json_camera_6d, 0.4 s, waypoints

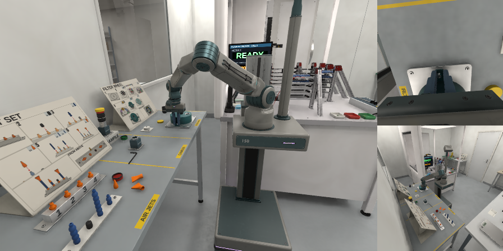R -73 -17 1149, 5 93 35, -97 -4 25, 14. Base. Camera 420, -5 -93 -35
{"arm": {"position": [-0.073, -0.017, 1.149], "rotation": [-0.244, 0.353, -0.903, -0.968, -0.038, 0.247], "gripper": 0.014}, "base": [0.000, 0.000, 0.000]}

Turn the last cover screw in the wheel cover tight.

{"arm": {"position": [-0.065, -0.018, 1.152], "rotation": [-0.244, 0.352, -0.904, -0.969, -0.044, 0.244], "gripper": 0.012}, "base": [0.000, 0.000, 0.001]}
